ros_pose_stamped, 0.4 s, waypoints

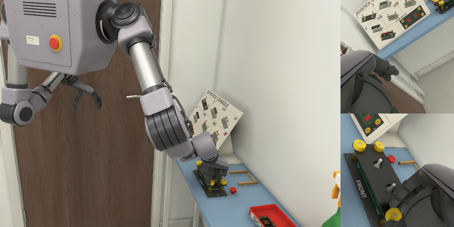R 253 -466 864, -1 1 -100, 95 -30 -1, 17, tips 14 30 124, 22 62 125, 5 62 125, -12 41 57, -28 39 52. L 320 189 1019, 0 0 -100, -70 72 0, 96, tips 15 12 123, 26 -105 124, 5 -106 125, -16 -106 122, -40 -102 103. Base. Camera -721 -684 1484, 87 37 -34, 41 -91 6
right_pose: {position: {x: 0.2534, y: -0.4656, z: 0.8642}, orientation: {x: -0.806, y: -0.592, z: 0.000, w: 0.006}}
right_gripper: {position: 0.0168}
right_thumb: {thumb_x: 0.0142, thumb_y: 0.0303, thumb_z: 0.1238}
right_index: {index_x: 0.0218, index_y: 0.0619, index_z: 0.1254}
right_middle: {middle_x: 0.0050, middle_y: 0.0622, middle_z: 0.1249}
right_ring: {ring_x: -0.0116, ring_y: 0.0411, ring_z: 0.0567}
right_little: {little_x: -0.0275, little_y: 0.0392, little_z: 0.0523}
left_pose: {position: {x: 0.3200, y: 0.1891, z: 1.0187}, orientation: {x: 0.376, y: -0.927, z: 0.002, w: 0.001}}
left_gripper: {position: 0.0960}
left_thumb: {thumb_x: 0.0150, thumb_y: 0.0120, thumb_z: 0.1231}
left_index: {index_x: 0.0259, index_y: -0.1054, index_z: 0.1244}
left_middle: {middle_x: 0.0050, middle_y: -0.1062, middle_z: 0.1253}
left_ring: {ring_x: -0.0161, ring_y: -0.1064, ring_z: 0.1217}
left_little: {little_x: -0.0397, little_y: -0.1020, little_z: 0.1032}
base: {forward: 0.0000, left: 0.0000, turn_left: 0.000}

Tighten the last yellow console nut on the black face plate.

right_pose: {position: {x: 0.2549, y: -0.4651, z: 0.8642}, orientation: {x: -0.979, y: -0.203, z: -0.001, w: -0.002}}
right_gripper: {position: 0.0018}
right_thumb: {thumb_x: 0.0174, thumb_y: 0.0473, thumb_z: 0.1182}
right_index: {index_x: 0.0209, index_y: 0.0520, index_z: 0.1221}
right_middle: {middle_x: 0.0050, middle_y: 0.0523, middle_z: 0.1209}
right_ring: {ring_x: -0.0116, ring_y: 0.0426, ring_z: 0.0554}
right_little: {little_x: -0.0274, little_y: 0.0398, little_z: 0.0510}
left_pose: {position: {x: 0.3199, y: 0.1895, z: 1.0186}, orientation: {x: 0.376, y: -0.927, z: 0.002, w: 0.001}}
